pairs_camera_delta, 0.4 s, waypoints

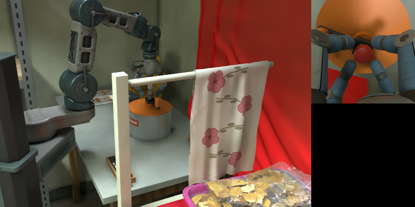R -25 -45 1399, 0 93 38, -4 -38 92, 44, tips 0 -31 157, 31 0 157, 0 31 157, -31 0 157. Base. Camera 1421, 1 -93 -37

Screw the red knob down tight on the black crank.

position x=-1 y=+0 z=+0 rotation rx=+0.1 ry=-48.1 rz=-19.7 grip=-8 thumb thumb_x=+0 thumb_y=+4 thumb_z=+0 index index_x=-5 index_y=+0 index_z=+0 middle middle_x=+0 middle_y=-5 middle_z=+0 ring ring_x=+5 ring_y=+0 ring_z=+0 | base forward=+1 left=+0 turn_left=+0.0
